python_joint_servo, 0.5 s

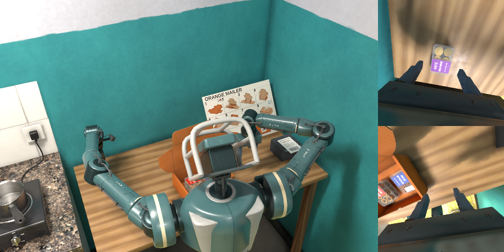R joints 132 58 -120 116 -69 87 -128, 391 -262 161, 0 -1 -100, 0 -100 1, 59. L joints 104 37 -120 44 -66 84 -79, 605 402 88, 1 -1 -100, -99 -14 0, 86. Torso joints 290. Base. Camera -777 306 1252, 79 -20 -58, -27 -96 -3
right.servo_j([2.304, 1.018, -2.099, 2.025, -1.199, 1.526, -2.239])
right.gripper.move(0.059)
left.servo_j([1.818, 0.639, -2.088, 0.762, -1.160, 1.463, -1.375])
left.gripper.move(0.086)
torso.move(0.290)
base.move(0.000, 0.000, 0.000)

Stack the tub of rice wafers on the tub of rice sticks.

right.servo_j([2.304, 1.019, -2.099, 2.025, -1.200, 1.526, -2.240])
left.servo_j([1.723, 0.655, -2.087, 0.798, -1.176, 1.351, -1.312])
left.gripper.move(0.080)
